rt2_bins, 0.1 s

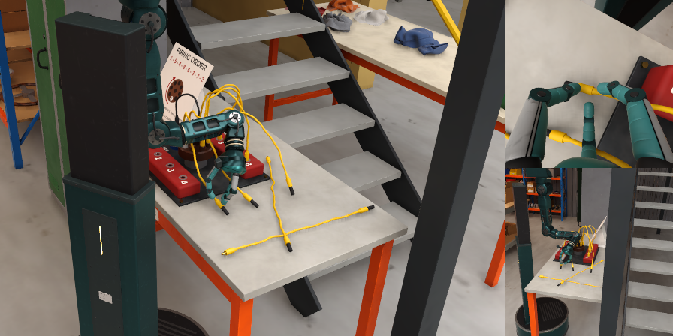R 164 -210 902, -37 12 -92, 58 80 -13, 32, tips 0 -24 152, 21 12 152, -21 12 152. Base. Camera -1319 -901 1952, 81 32 -50, 40 -91 6

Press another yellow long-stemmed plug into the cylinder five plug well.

0 127 128 127 123 127 135 199 128 128 128 128 128 128 128 128 128 128 128 128
